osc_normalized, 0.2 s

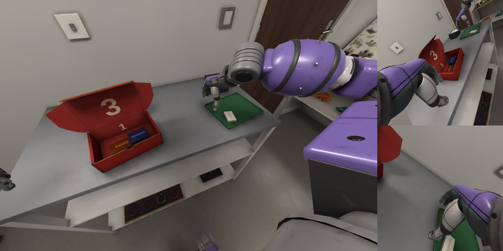R 473 -343 126, 6 -1 -100, 97 -23 6, 78, tips 15 0 124, 21 93 125, 4 93 125, -12 94 122. L 411 243 175, 11 -14 -98, -63 75 -17, 40, tips 15 -19 125, 21 -75 125, 4 -74 125, -12 -75 121. Base. Head -33 48. Camera 167 -43 442, 56 -36 -74, -54 -84 0

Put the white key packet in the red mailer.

[-0.103, -0.270, -0.010, 0.010, 0.005, -0.123, -0.63, 0.000, 0.000, 0.000, 0.000, 0.000, 0.000, 0.000, 0.000, 0.000, 0.000, 0.000, 0.000, 0.000, 0.000, 0.000, 0.000, 0.000, 0.000, 0.15, 0.000, 0.000, 0.000, 0.000, 0.000, 0.000, 0.000, 0.000, 0.000, 0.000, 0.000, 0.000, 0.000, 0.000, 0.000, 0.000, 0.000]
